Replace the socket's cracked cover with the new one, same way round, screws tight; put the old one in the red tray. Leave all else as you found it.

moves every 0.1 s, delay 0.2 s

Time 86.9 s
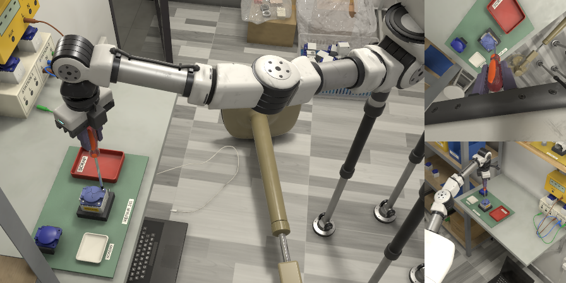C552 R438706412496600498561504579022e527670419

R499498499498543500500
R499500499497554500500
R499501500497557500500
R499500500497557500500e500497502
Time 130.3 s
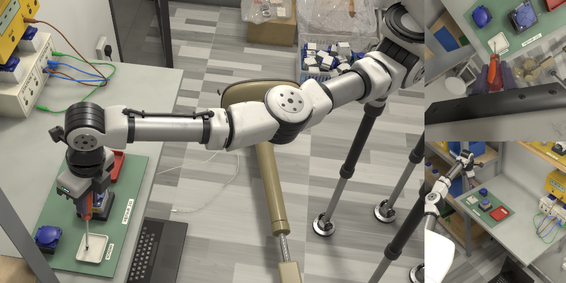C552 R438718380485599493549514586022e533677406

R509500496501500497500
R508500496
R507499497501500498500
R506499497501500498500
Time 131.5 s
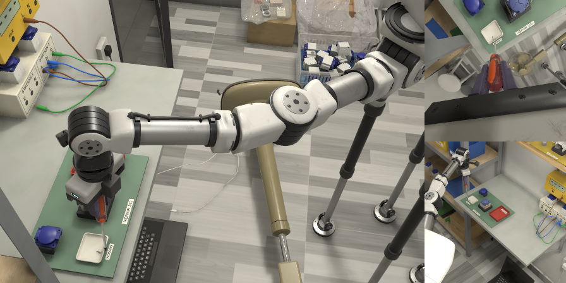C552 R445714377492600496549508587022e535675404

R500499500
R500499502
R500498507500500499500
R500498514501500497500
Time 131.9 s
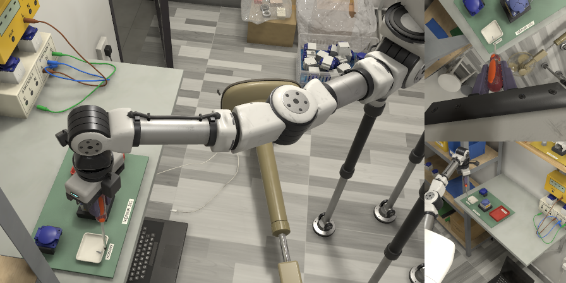C552 R445714377492600496549508587022e535675405

R499497525502500495500
R499496535503500495500e495496510
R502497544503500496500e501499498
R506498548502500497500e505503490
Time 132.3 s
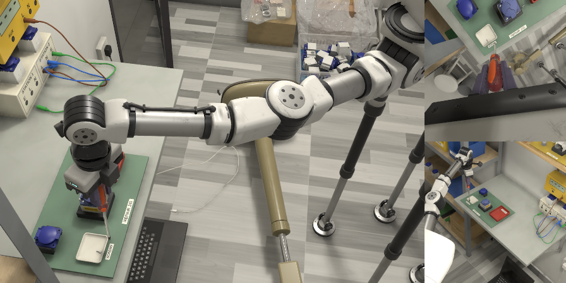C552 R445713385497600498549504587022e533675407

R507500549501500498500e507505489
R506500548
R502501542
R499501535
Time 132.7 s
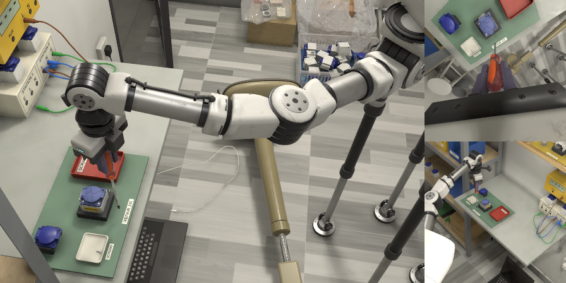C552 R447713406500600499549501587022e535676404

R497501525
R497501517
R498500508
hold
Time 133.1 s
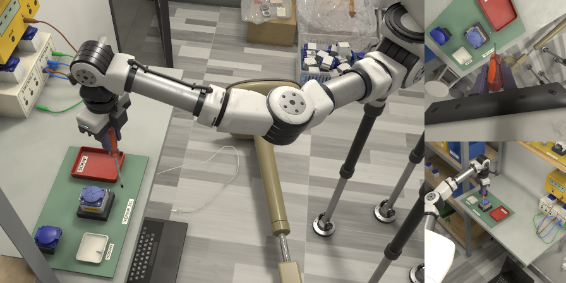C552 R446713417500600499549501587022e534677406

hold
R495502502
R490504503
R484507505
R481508505
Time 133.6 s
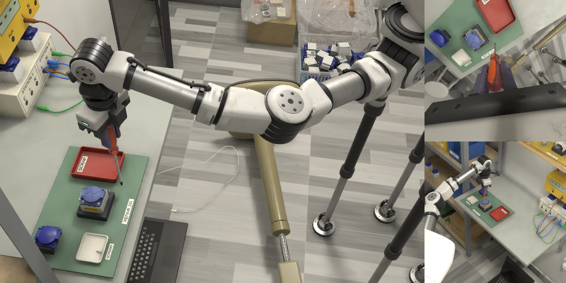C552 R445714419500600500549500587022e533677407

R483508505
R487508503
R493507499
R497505497
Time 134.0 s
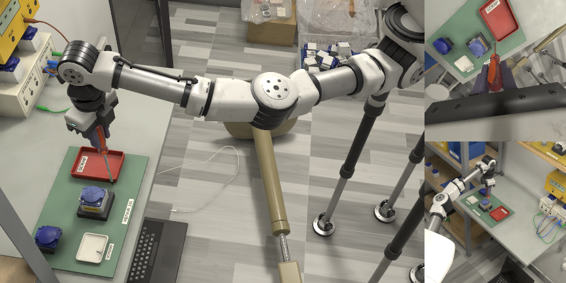C552 R438717421500600500549500587022e526677418

R500502496
R501500496
R501499497
R500498498
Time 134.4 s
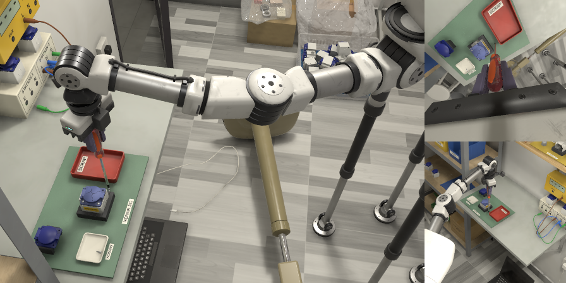C552 R437719420500600499549501587022e526678418

R500495499
R500493500
R501491500
R500490500
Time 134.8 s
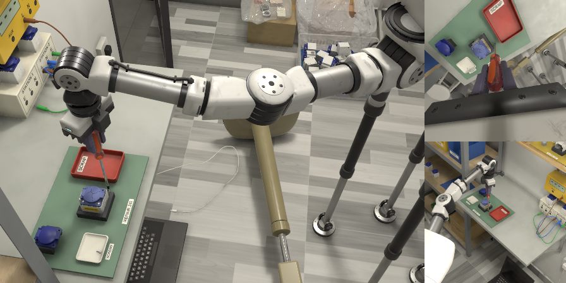C552 R437718419500600499549501587022e526677419

R500489500
R500489500
R500492499
hold
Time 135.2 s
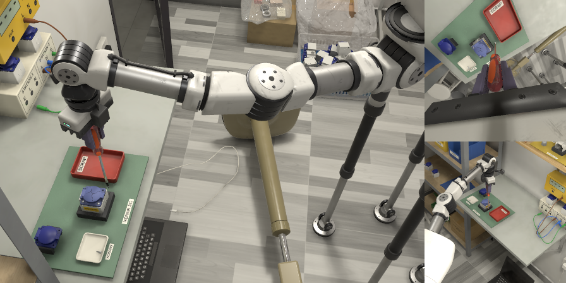C552 R437714419500600500549501587022e525675420

hold
hold
R501494500
R501487500
R502478501500500501500
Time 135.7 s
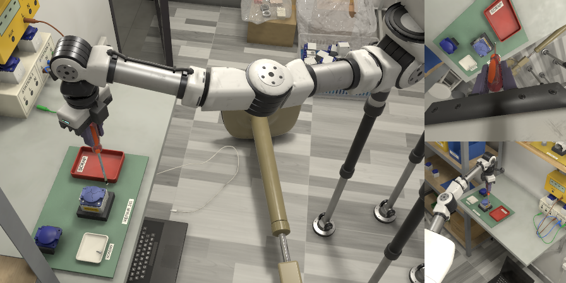C552 R437712419500600499549501587022e525674421

R503473500500500502500
R503472494499500503500e506483496
R501477486499500504500
R499487474499500505500
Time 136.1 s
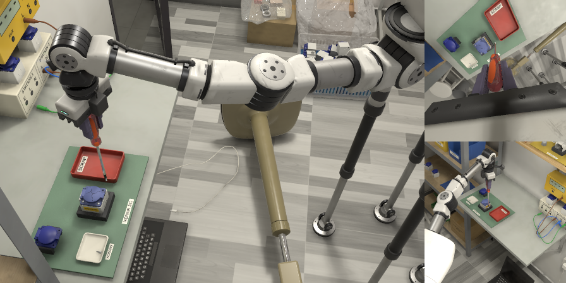C552 R438703419498600499549502587022e526669421

R497496464498500506500
R496501460497500507500
R495504460497500507500
R495511462497500506500
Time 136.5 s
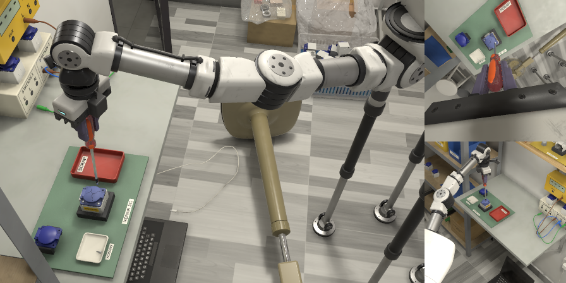C552 R437698409492600498549506587022e528667418

R494519464497500505500
R493524465497500505500
R493526466497500505500
R495526472497499505500
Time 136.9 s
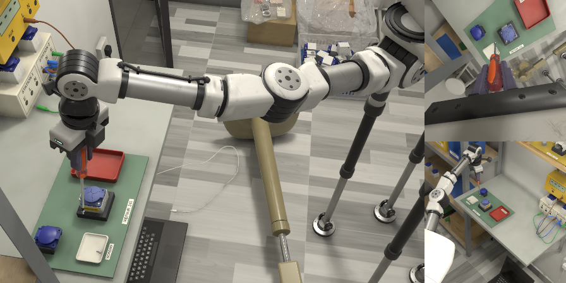C552 R435704392483598493549515586022e531671411

R497524478
R499519487
R502515493e501504495
R505508496500500498500e504501496
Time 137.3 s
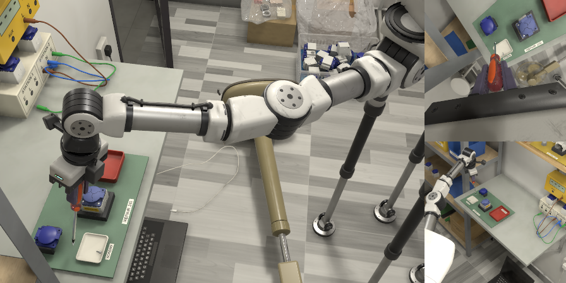C552 R433713382478597490547520586022e533676408

R509502495501500497500e502499497
R510500497502500496500
R511502495501500496500
R511501496501500496500
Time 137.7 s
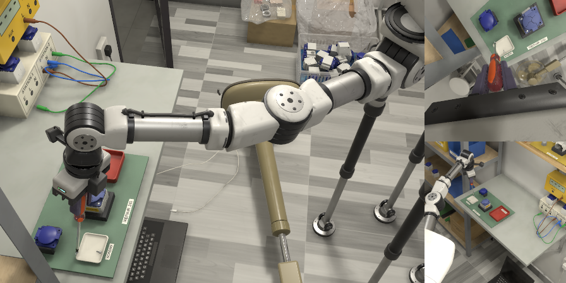C552 R436717379480598491548518586022e534677406

R511501495501500497500
R511501495502500497500
R509500496502500497500
R508500497501500497500
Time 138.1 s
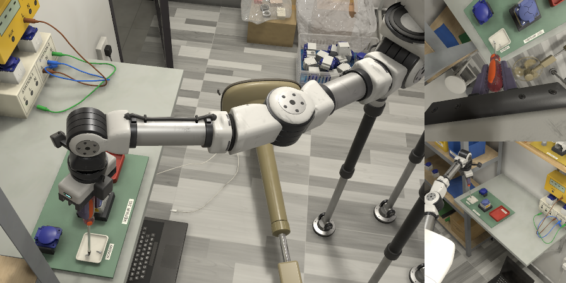C552 R440718377485599492548514586022e535677404

R507499497501500497500
R507499497
R506498498501500498500
R506496498
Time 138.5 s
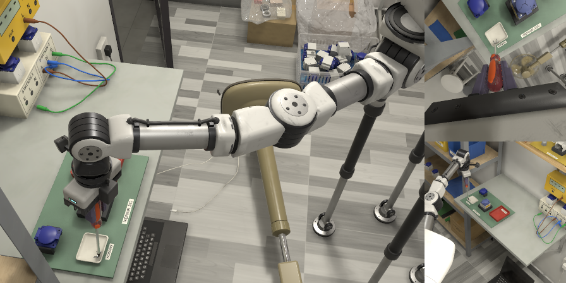C552 R443718376489599494549510587022e535677404

R506492498
R503490499
R502492500
R501495500
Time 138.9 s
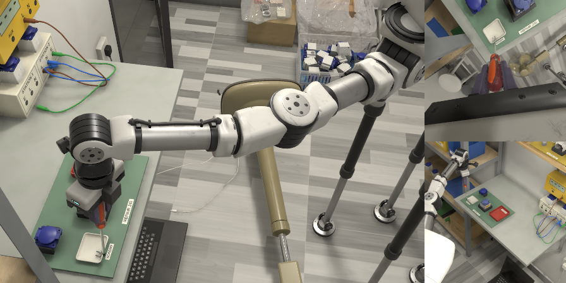C552 R445716375491599495549509587022e536676403

hold
hold
hold
R500497502499509500500
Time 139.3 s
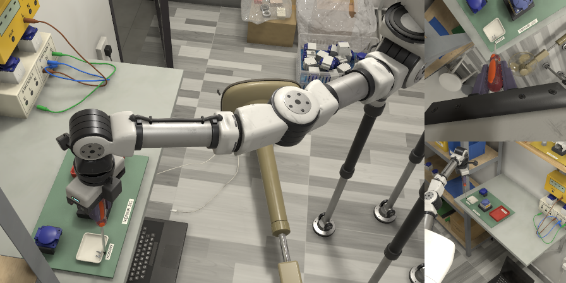C552 R446714375491599495549509587022e536675404

R499494503498518500500
R498489505497531499500
R498485508496540499500
R498483510494546499500
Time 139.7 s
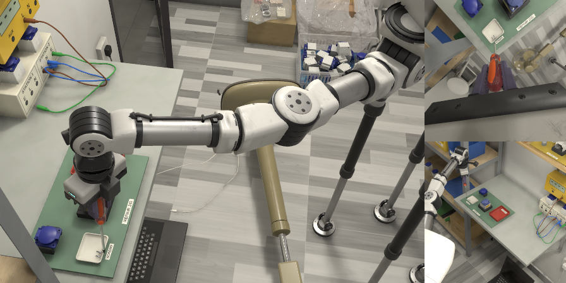C552 R445713376490599495563510577022e536675403

R498484509494547499500e499489505
R498484509495548498500e498487510
R497484510495548498500
R497487511494548498500
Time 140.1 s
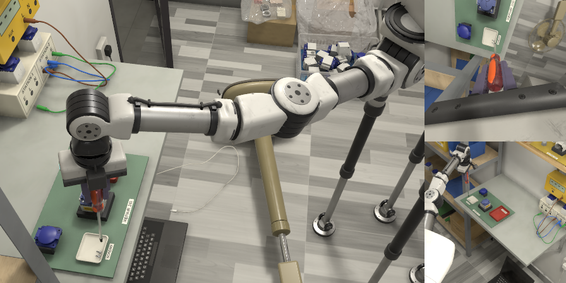C552 R444706379490599495597511523022e535671406

R496491513494548499500
R496496513495548498500
R495499514495548498500
R495500515495548498500
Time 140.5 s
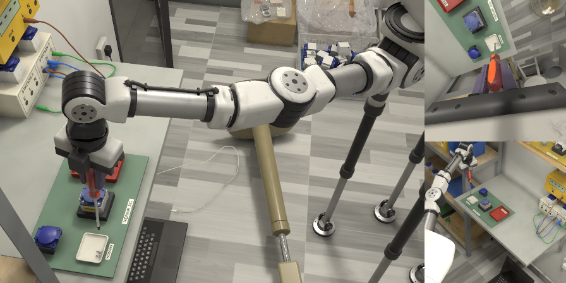C552 R443701385490599495585506448022e533668410

R495500515495548498500
R496499515496548498500
R495499516495548498500e496496509
R496500516495548498500
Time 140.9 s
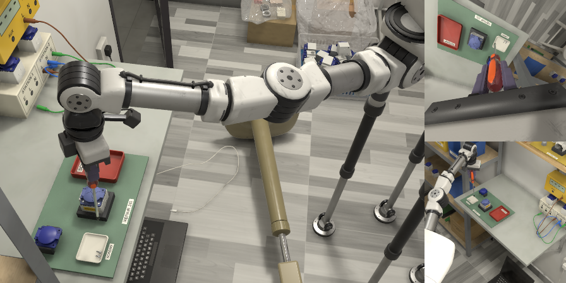C552 R441701391491600497533500405022e531668413

R496500515495548499500
R496500515496548499500
R496500515496548499500
R496503516496548498500
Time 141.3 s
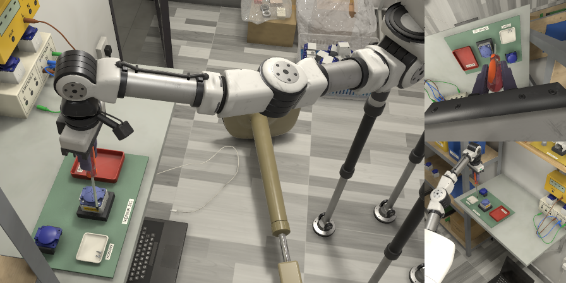C552 R439701396491600496474494404022e530668415

R496506513496545498500
R497507510497536499500
R498506507498525500500
R499503503499514500500
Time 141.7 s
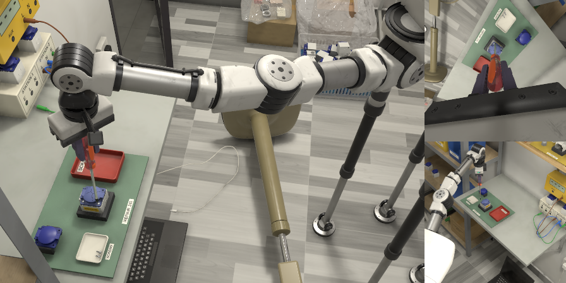C552 R437703402493600497420493440022e528669418

hold
hold
hold
R502499499e501496497
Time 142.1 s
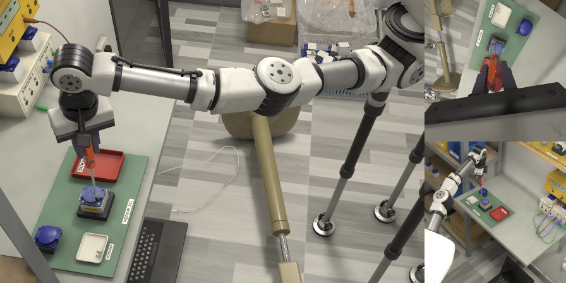C552 R437704404493600498411492455022e528670418

R503500499
hold
R500502500
R499506500
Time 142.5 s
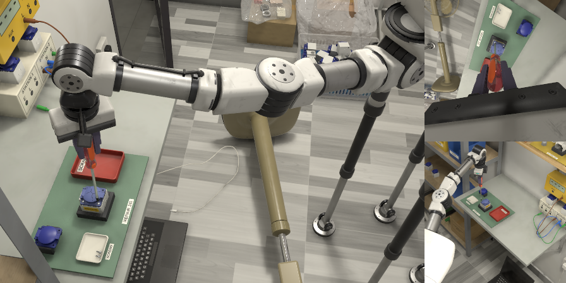C552 R438704403492600497411492455022e529669416

R499509500
R500511499
R500510500501496500500
R499509500502478500500
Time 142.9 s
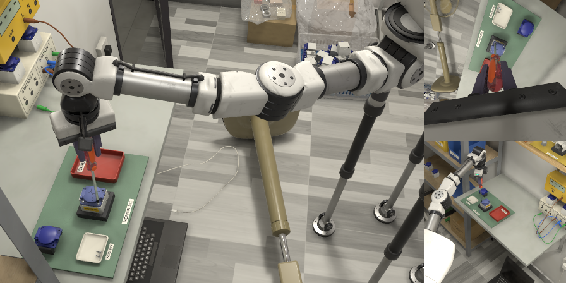C552 R437707403492600497411492455022e529670415

R498509499504457499500
R498509499506445499500
R498510499506443500500e500502499
R499510499506443500500
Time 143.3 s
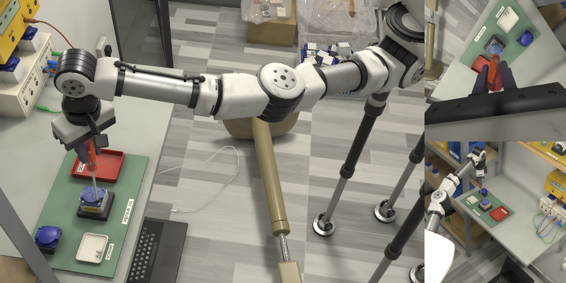C552 R437707403492600497436493424022e529671415

R499510499506443499500
R499510499506443499500
R499509499506442500500
R500509500506443500500e500503496
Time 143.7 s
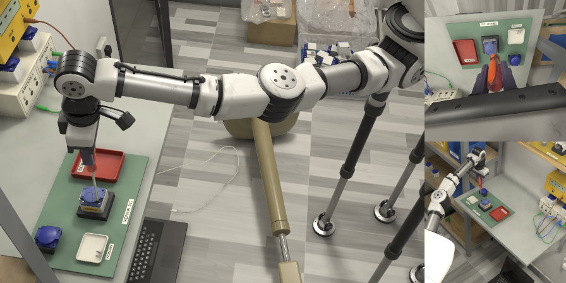C552 R437707403492600497521499402022e529671415

R499509499506442500500e501502498
R499509500506442500500e500503498
R499509500506442500500e500504498
R499509500506442500500e500504498
